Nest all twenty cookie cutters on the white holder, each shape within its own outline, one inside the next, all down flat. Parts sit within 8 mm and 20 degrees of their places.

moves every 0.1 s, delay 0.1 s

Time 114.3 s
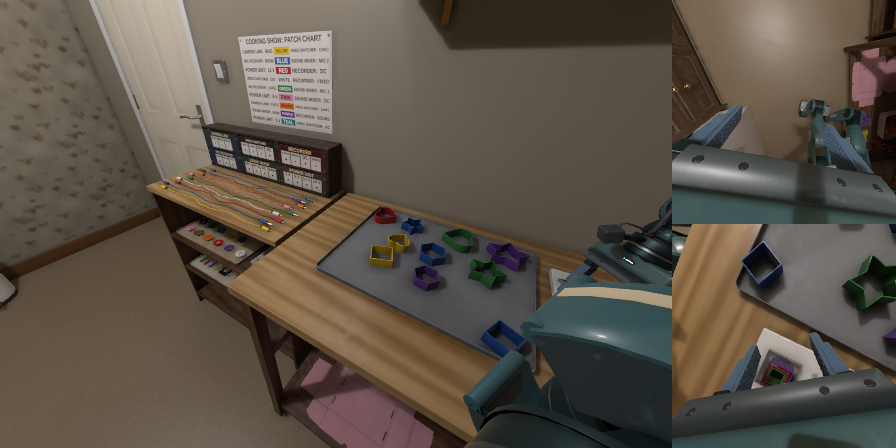C533 R612599331463593495488500599068e623547261 L367546237499600500585501553110e387511167 E468533

R453502526500495500500
R454503526500495500500
R454504525500496500500
R454503526501496500500e495501534
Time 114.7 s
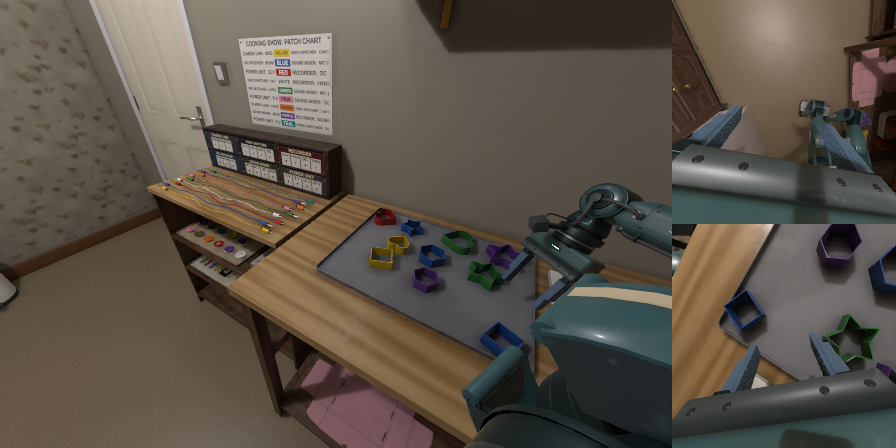C533 R589602344464593492480501598068e622547275 L367548237499600500585501553110e387512167 E468533

R454504526501495500500
R454505525500495501500
R455506525500495501500
R460507523501495500500
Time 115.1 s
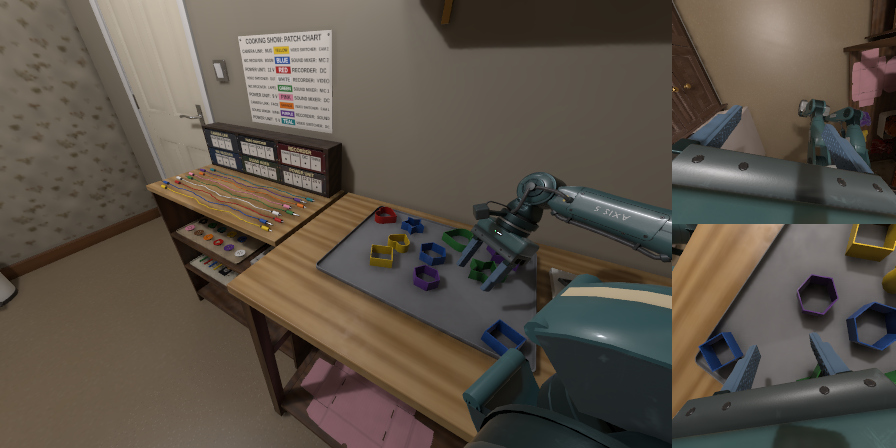C533 R572602354464593489473501596068e618545292 L367546237499600500585501553110e387511167 E468533

R465507520501496500500
R474507515500497500500
R482505510500497500500
R490503505
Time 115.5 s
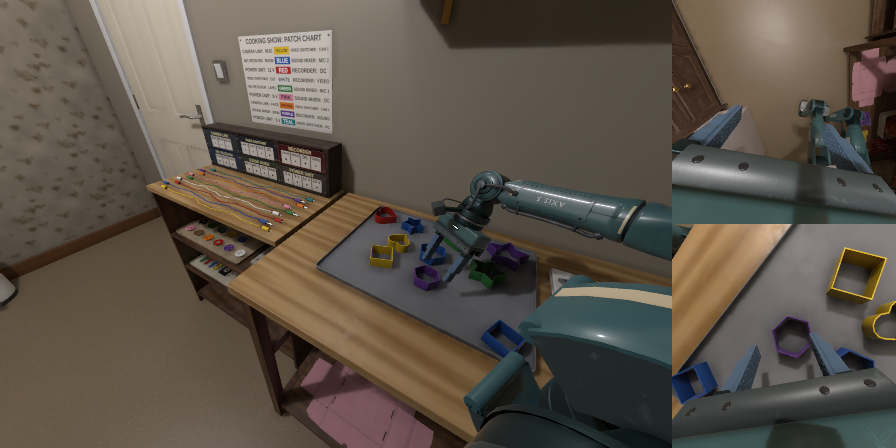C533 R558605362465593487468501595068e612544304 L367546237499600500585501553110e387511167 E468533

hold
R500500500
hold
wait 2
R500506501
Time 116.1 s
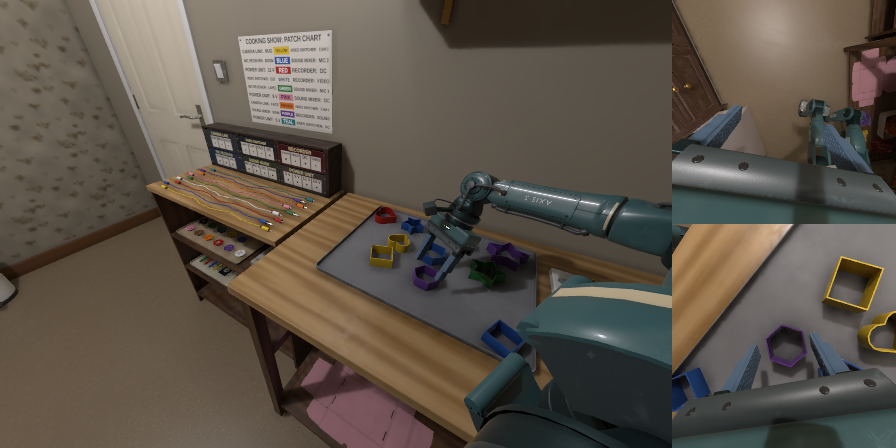C533 R556606363465593487467500594068e611544304 L367546237499600500585501553110e387511167 E468533

R501513501
R501517500
R500517500
R500512500
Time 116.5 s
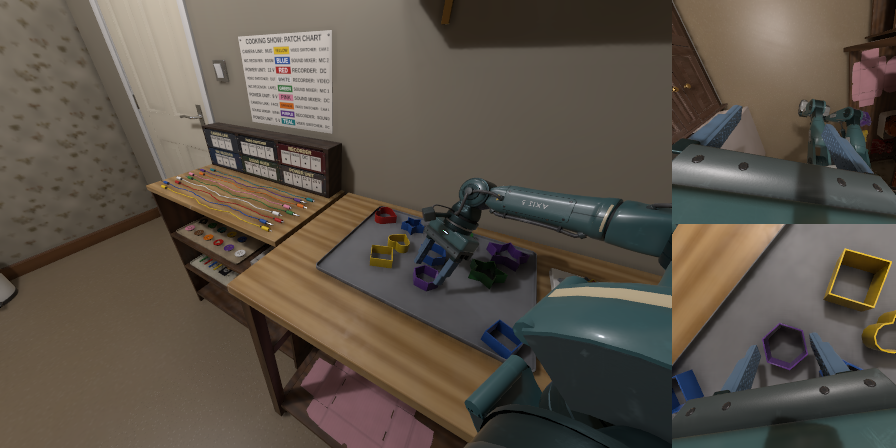C533 R556611363464593487467500594068e611544306 L367546237499600500585501553110e387511167 E468533

R500506501
hold
hold
R500500499500500499481
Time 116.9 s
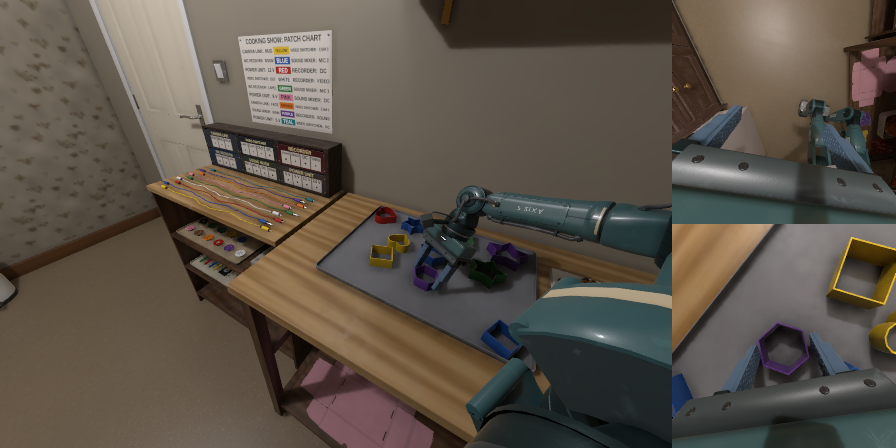C533 R556614363464593487467500594068e610544306 L367546237499600500585501553110e387511167 E468533

hold
hold
hold
hold
